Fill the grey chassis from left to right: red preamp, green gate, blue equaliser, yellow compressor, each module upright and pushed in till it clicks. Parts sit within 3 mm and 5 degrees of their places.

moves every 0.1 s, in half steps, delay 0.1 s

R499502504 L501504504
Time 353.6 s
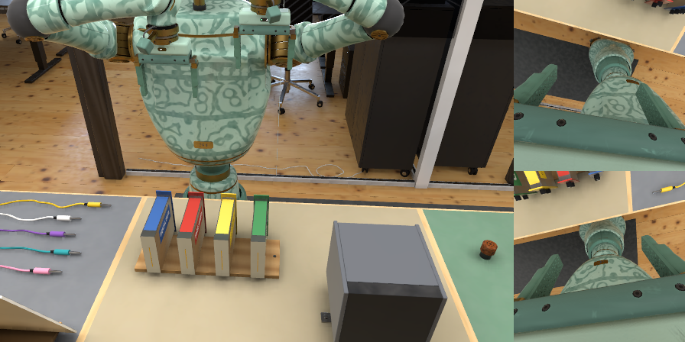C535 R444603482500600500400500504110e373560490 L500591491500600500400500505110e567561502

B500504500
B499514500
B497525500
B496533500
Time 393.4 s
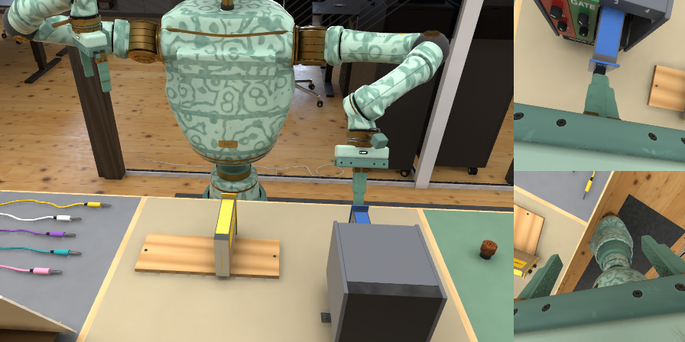C535 R397603499500600499439501579110e341577539 L553649434497586449400500507000e605585517

L497500453
L496500441
L495498438
L496498443500500500500
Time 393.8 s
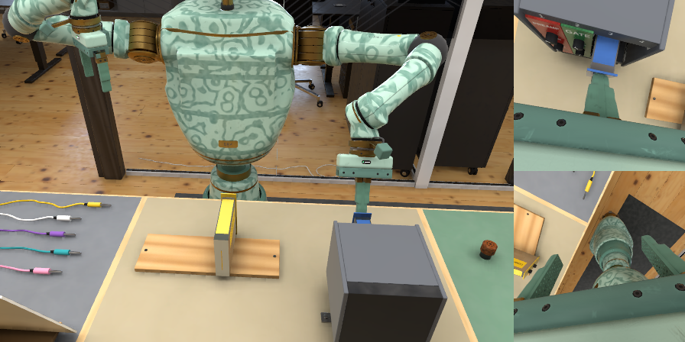C535 R397603499500600499439501579110e341577539 L552649422497586450400500507000e600583508

L496498455
L497500468
L498500477
L499500483
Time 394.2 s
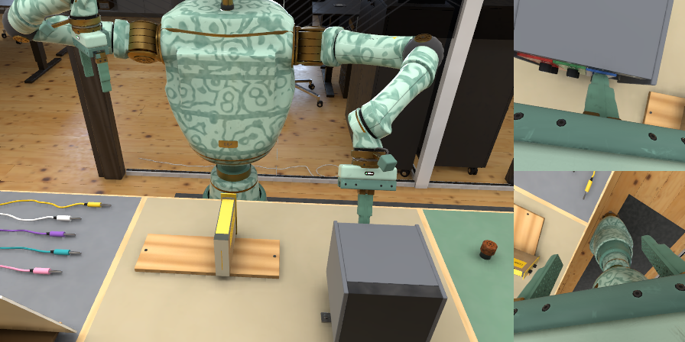C535 R397603499500600499439501579110e341577539 L551649415497587451400500507000e595583503

L499498481
hold
hold
hold
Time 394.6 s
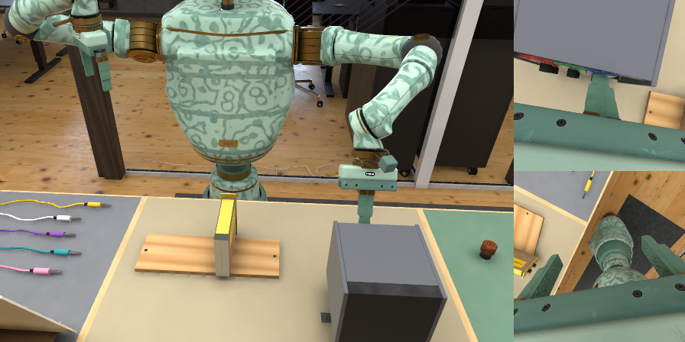C535 R397603500500600499439501579110e341577539 L551649414497588452400500507000e595583502

L488500499
L475502516494500500540
L451506540496500499540e485494481
L432504564498500499540
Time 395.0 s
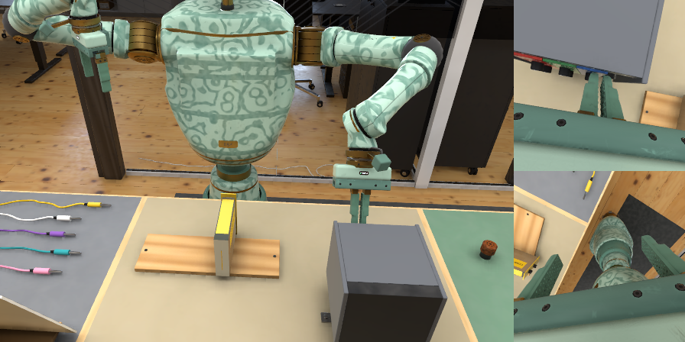C535 R397604498500600499439500579110e341577539 L545649417497587450400500507036e594582502

L418500568498500499521
L414502563
L410504553
L407506550
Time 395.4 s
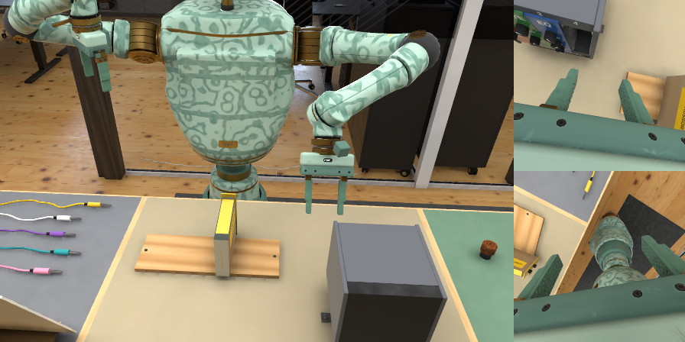C535 R397603499500600499439501579110e341577539 L527649429497586449400500507057e589579497

L407504550
L407504550
L407504548
L405504548500500500500
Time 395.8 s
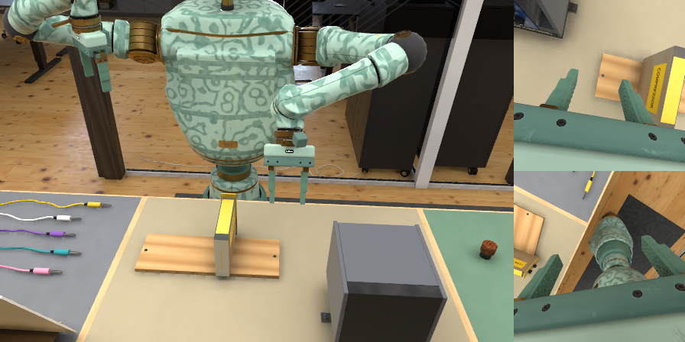C535 R397603499500600499439501579110e341577539 L507650439497586450400500507057e576577488

L405504548
L407504548
L410504547
L418502541
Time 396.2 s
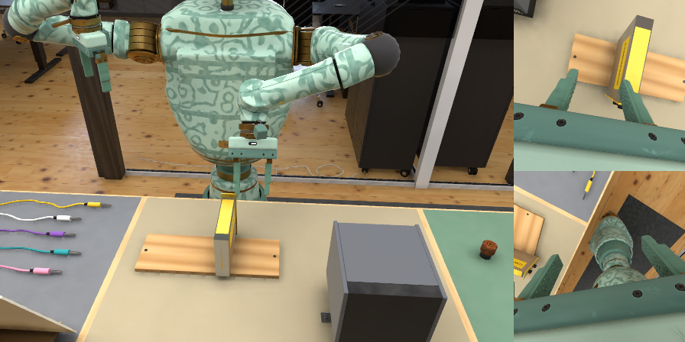C535 R397603499500600499439501579110e341577539 L488650448497586449400500506057e557575480

L437502532
L460502524
L482502513
hold
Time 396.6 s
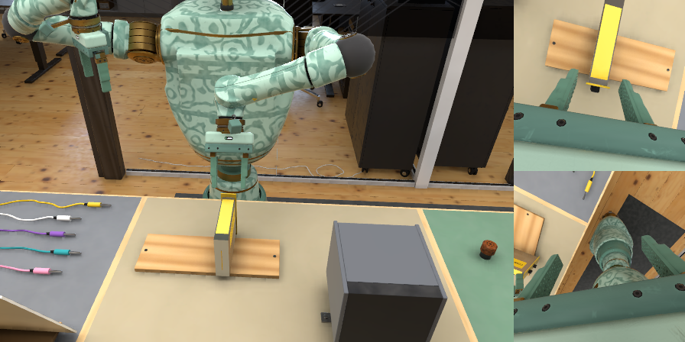C535 R396603499500600499439501579110e341577539 L478651453497586450400500507057e547575478

hold
hold
L501514498
L499528487
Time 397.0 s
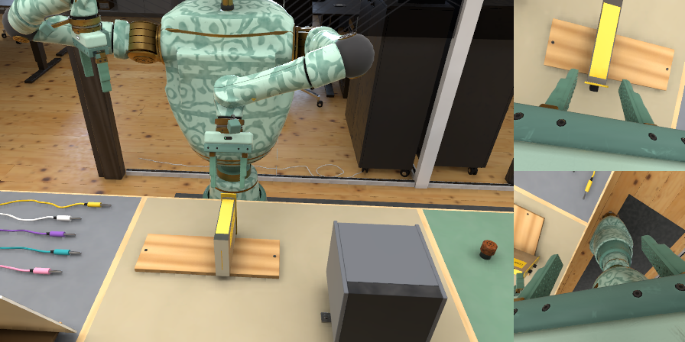C535 R397603499500600499439501579110e341577539 L478651452497586450400500507057e547575478

L500546477
L498556470500502500500
L498556470
L499548475
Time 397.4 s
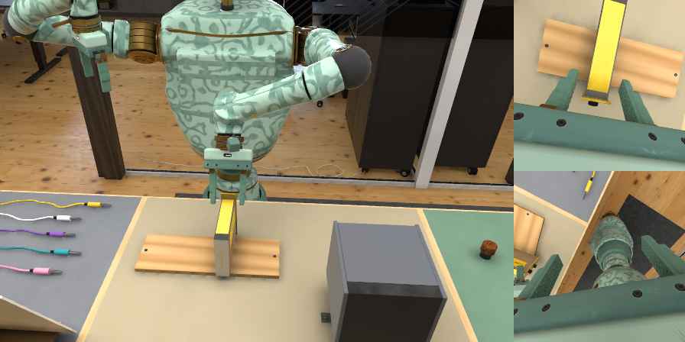C535 R397603499500600499439501579110e341577539 L478662446497587450400500507057e546583476

L500536485
L500522494
L499510498
hold
